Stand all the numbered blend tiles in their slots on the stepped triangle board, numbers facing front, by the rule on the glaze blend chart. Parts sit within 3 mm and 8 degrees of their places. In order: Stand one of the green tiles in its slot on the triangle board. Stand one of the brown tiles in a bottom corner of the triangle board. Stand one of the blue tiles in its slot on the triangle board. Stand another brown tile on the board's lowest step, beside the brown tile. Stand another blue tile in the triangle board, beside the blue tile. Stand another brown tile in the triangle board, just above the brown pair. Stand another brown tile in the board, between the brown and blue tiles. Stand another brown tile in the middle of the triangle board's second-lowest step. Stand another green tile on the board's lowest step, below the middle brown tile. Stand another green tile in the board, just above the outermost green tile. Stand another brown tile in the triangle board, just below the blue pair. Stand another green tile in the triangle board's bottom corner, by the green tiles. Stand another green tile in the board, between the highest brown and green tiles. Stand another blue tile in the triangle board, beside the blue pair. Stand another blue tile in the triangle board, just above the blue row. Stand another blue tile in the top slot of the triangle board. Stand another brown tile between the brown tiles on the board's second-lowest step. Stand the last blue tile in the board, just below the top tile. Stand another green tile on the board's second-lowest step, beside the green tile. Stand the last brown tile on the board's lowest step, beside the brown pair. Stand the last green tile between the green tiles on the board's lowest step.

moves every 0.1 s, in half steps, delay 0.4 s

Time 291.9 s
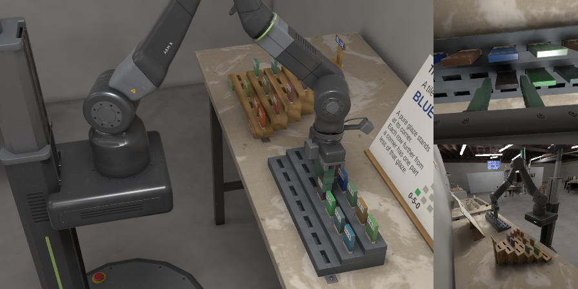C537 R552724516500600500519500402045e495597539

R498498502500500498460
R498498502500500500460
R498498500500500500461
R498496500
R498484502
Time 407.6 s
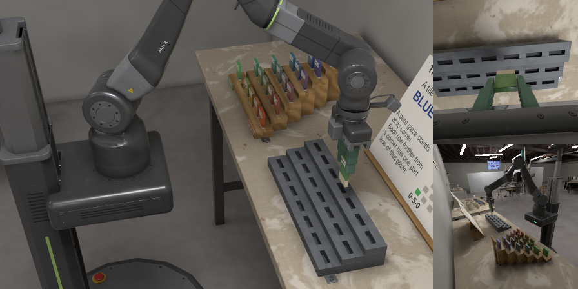C537 R561705510500600500520500402035e491594536

R461496607
R461496607
R461496607
R463496607
R463496607
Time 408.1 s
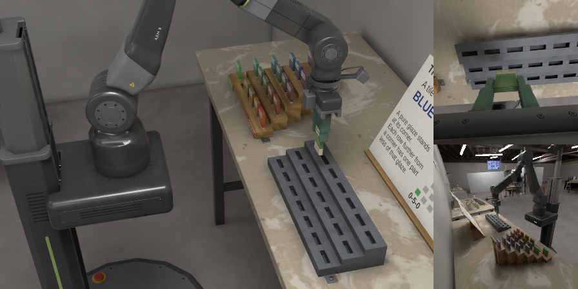C537 R551704539500600500520500402035e481587549

R461496607
R461496607
R461496607
R461496607
R461496607
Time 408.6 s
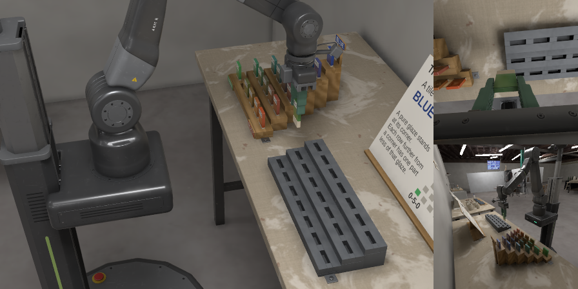C537 R542704568500600500520499402035e472584560

R463496607
R463498607
R463496607
R463496607
R463496607
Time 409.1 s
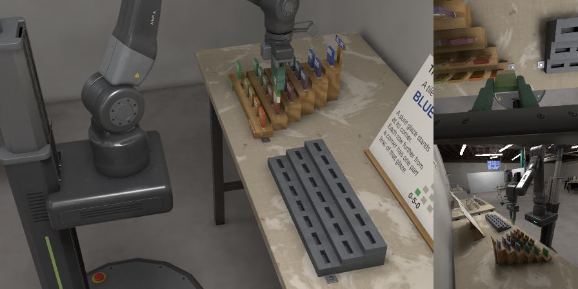C537 R531703597500600500520499402035e466584571

R463500605
R463502605
R464512603
R465528599
R472550582
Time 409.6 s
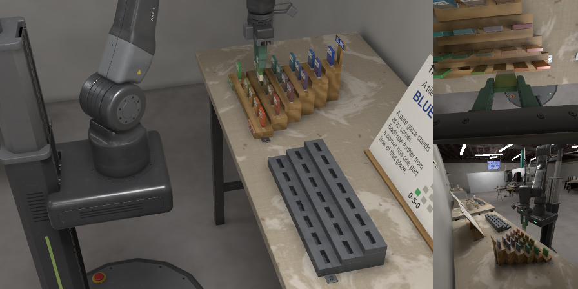C537 R522702626501600500520499402035e462586582

R480572559
R488574532
R494558511
R498534500
hold
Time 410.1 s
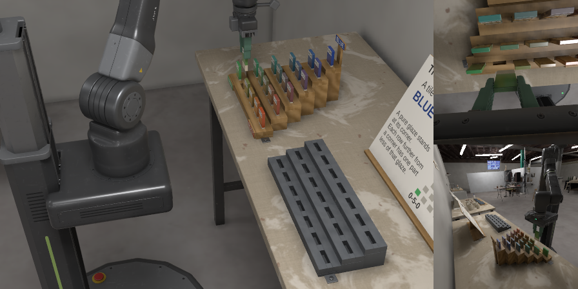C537 R513711651500600499520499402035e462593598

hold
hold
hold
hold
R499498494
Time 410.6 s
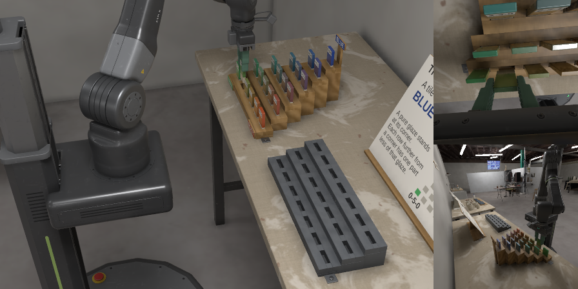C537 R512722654500600500520500402035e465599606

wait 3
R500508498
R500518498
R498524498
R498522498
R498522498
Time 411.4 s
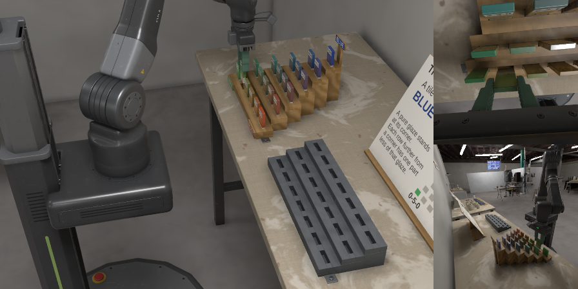C537 R512722654500600500520500402035e465599606

R498522498
R498518498
R500512498
hold
R498500498
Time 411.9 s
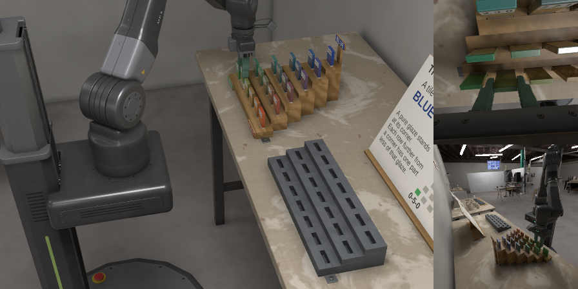C537 R512728654500600500520500402035e467602609

hold
hold
R498500498500500500510
hold
hold
hold
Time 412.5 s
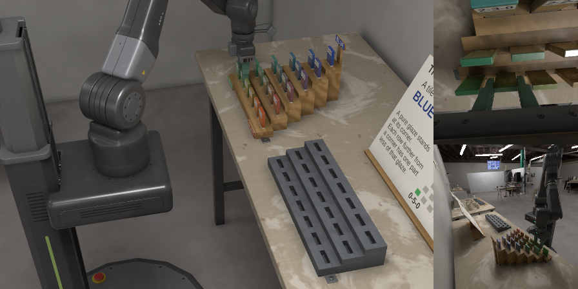C537 R512731653500600500520500402035e467603610

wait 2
R498488500
R498472500
R496450497
R493426497
R471418492
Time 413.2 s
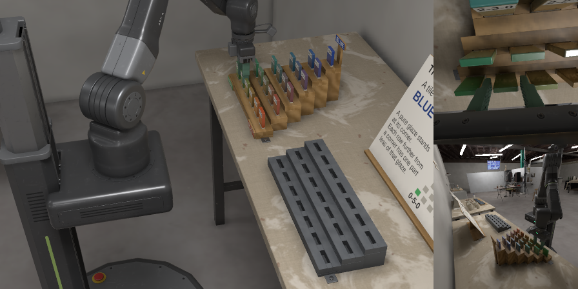C537 R512731653500600500520500402045e468603610

R441428487
R418448482
R408468480
R418482482
R441490487
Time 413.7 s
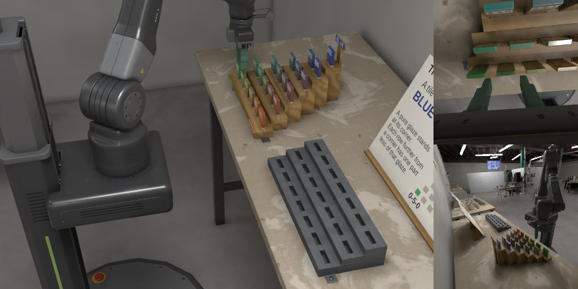C537 R510717653500600500520500402045e462596603

R467494492
R487498495
hold
hold
hold
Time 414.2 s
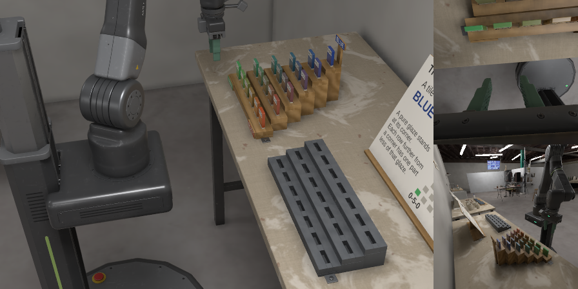C537 R489709649501600500520500402045e449587594

hold
hold
R498498498
hold
hold
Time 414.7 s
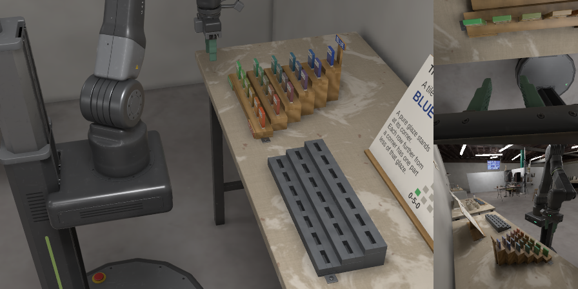C537 R488709649500600500520500402045e448587594

hold
hold
hold
hold
hold
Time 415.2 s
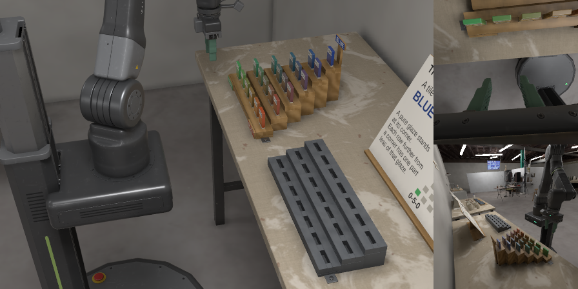C537 R487709649500600500520500402045e448587593

done
